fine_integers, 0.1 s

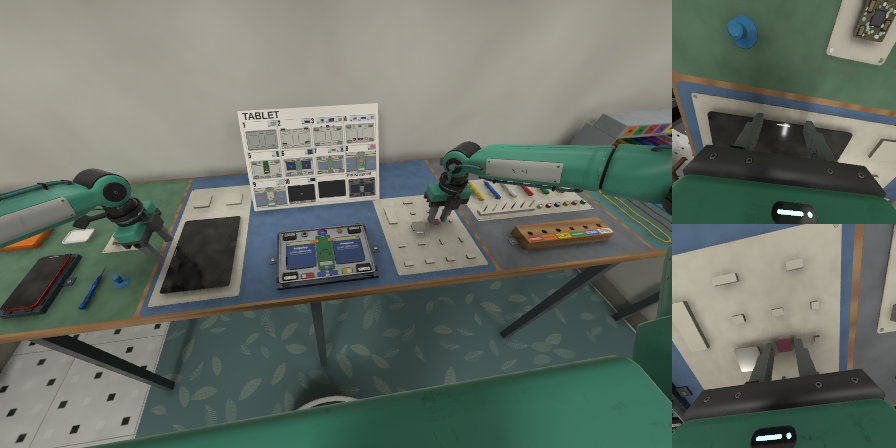R 614 -394 17, 0 0 -100, -1 -100 0, 30. L 599 391 32, 0 -8 -100, 100 -1 0, 60. Base. Camera 131 -11 571, 67 -10 -74, -14 -99 0
61388,-39394,1662,31410,-79,42,3000,59922,39083,3202,21862,21706,-898,5961,0,0,0

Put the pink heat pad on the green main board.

61278,-39364,1202,31404,-86,39,3000,59912,39094,3203,21859,21705,-901,5961,0,22,2
